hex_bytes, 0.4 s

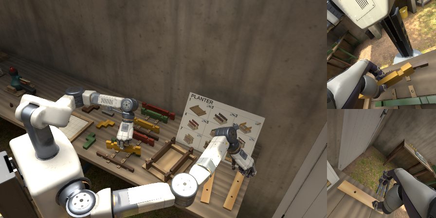R 382 999 757, 0 100 1, 88 0 -48, 54, tips 15 12 124, 24 81 125, 6 81 125, -10 40 66, -22 39 59. L -185 1052 948, 0 100 0, 21 0 98, 8, tips 15 -34 124, 24 -57 126, 6 -58 125, -10 -41 57, -21 -41 52. Base. Camera 1994, 2 64 77, 100 -2 0

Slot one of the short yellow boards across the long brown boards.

8008008008008008007008008008008008008008008008008008008008008008006EC7A478B7FC811455FFF8008008008008008008008008007FF7F27F5800800800800800800
